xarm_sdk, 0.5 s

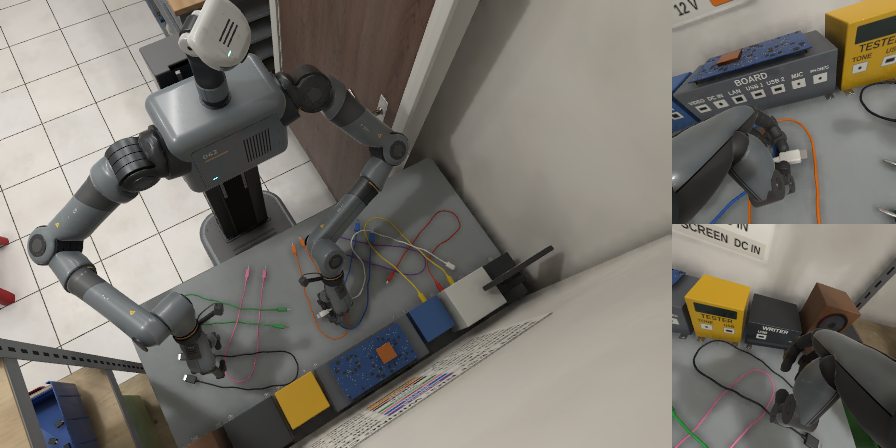R 486 -282 137, 2 26 -97, 91 -41 -9, 13, tips 17 26 108, 26 67 109, 6 44 75, -13 40 67. L 523 28 16, 0 -34 -94, -97 -21 8, 3, tips 17 -32 108, 25 -58 110, 6 -44 65, -13 -41 58. Base. Camera 674 -149 1342, -26 25 -93, 53 84 7
right.set_servo_cartesian([485.6, -282.3, 136.6, -174.7, -14.2, 64.4])
right.set_gripper_position(114)
right.move_thumb(17.4, 25.9, 108.1)
right.move_index(25.7, 66.5, 108.9)
right.move_middle(5.6, 44.0, 75.0)
right.move_ring(-13.1, 40.2, 67.1)
left.set_servo_cartesian([523.3, 28.4, 15.6, 175.2, -19.5, -76.1])
left.set_gripper_position(25)
left.move_thumb(17.0, -31.9, 107.8)
left.move_index(24.9, -58.0, 109.9)
left.move_middle(5.6, -44.4, 64.9)
left.move_ring(-13.4, -41.2, 58.0)
base.move(0.0, 0.0, 0.0)

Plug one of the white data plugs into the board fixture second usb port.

right.set_servo_cartesian([485.5, -282.5, 136.5, -174.8, -14.2, 64.4])
right.move_thumb(17.3, 25.8, 108.2)
right.move_index(25.6, 66.4, 109.3)
right.move_middle(5.6, 44.0, 75.1)
right.move_ring(-13.1, 40.2, 67.3)
left.set_servo_cartesian([544.3, 27.1, 36.7, 176.5, -19.8, -45.3])
left.set_gripper_position(0)
left.move_thumb(22.3, -58.5, 90.9)
left.move_index(23.0, -32.9, 89.6)
left.move_middle(5.6, -44.9, 63.8)
left.move_ring(-13.4, -42.1, 57.1)
base.move(0.1, 0.0, 0.0)
